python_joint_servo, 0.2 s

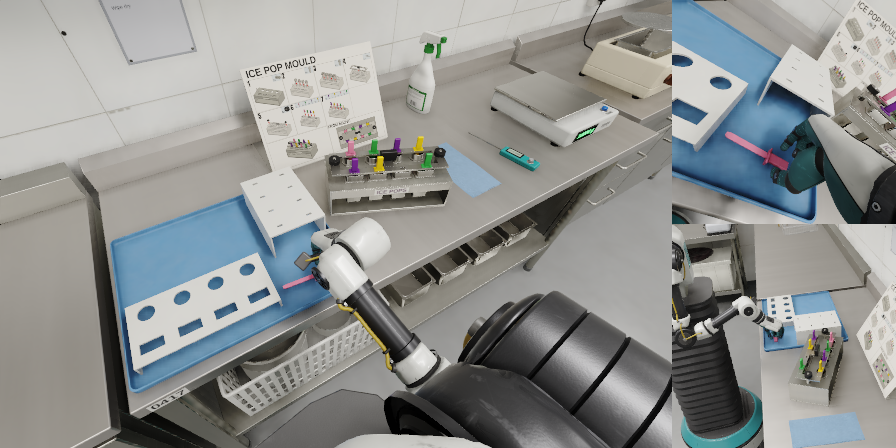R joints -7 13 120 8 -75 21, 406 -272 928, 3 12 -99, 98 -21 0, 16, tips 15 25 124, 15 69 126, 6 43 74, -10 40 66, -21 39 60. Torso joints 457. Base. Head -37 49. Camera 53 -50 1557, 53 -39 -75, -60 -80 0
arm.servo_j([-0.122, 0.220, 2.101, 0.134, -1.315, 0.362])
arm.gripper.move(0.016)
arm.move_thumb(0.015, 0.025, 0.124)
arm.move_index(0.015, 0.069, 0.126)
arm.move_middle(0.006, 0.043, 0.074)
arm.move_ring(-0.010, 0.040, 0.066)
arm.move_little(-0.021, 0.039, 0.060)
torso.move(0.457)
base.move(0.000, 0.000, 0.000)
head.move(-0.643, 0.852)

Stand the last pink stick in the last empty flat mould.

arm.servo_j([-0.131, 0.205, 2.070, 0.123, -1.275, 0.351])
arm.gripper.move(0.017)
arm.move_thumb(0.015, 0.024, 0.125)
arm.move_index(0.015, 0.069, 0.125)
arm.move_little(-0.021, 0.039, 0.059)
